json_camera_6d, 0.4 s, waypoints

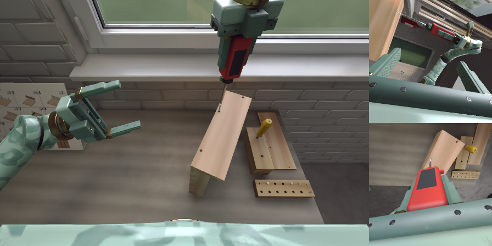R 109 -141 385, 0 57 82, 97 -21 15, 42. L -133 -35 389, 96 -28 5, -16 -68 -72, 110. Base. Head 0 55. Camera 703, 0 -57 -82
{"right": {"position": [0.109, -0.141, 0.385], "rotation": [-0.254, -0.793, 0.554, 0.967, -0.207, 0.147], "gripper": 0.042}, "left": {"position": [-0.133, -0.035, 0.389], "rotation": [-0.228, -0.682, 0.695, -0.161, -0.678, -0.717], "gripper": 0.110}, "base": [0.000, 0.000, 0.000], "head": [0.000, 0.960]}

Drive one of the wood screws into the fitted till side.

{"right": {"position": [0.109, -0.139, 0.389], "rotation": [-0.254, -0.792, 0.556, 0.967, -0.212, 0.140], "gripper": 0.031}, "left": {"position": [-0.133, -0.035, 0.389], "rotation": [-0.228, -0.682, 0.695, -0.161, -0.678, -0.717], "gripper": 0.110}, "base": [0.000, 0.000, 0.000], "head": [-0.002, 0.960]}
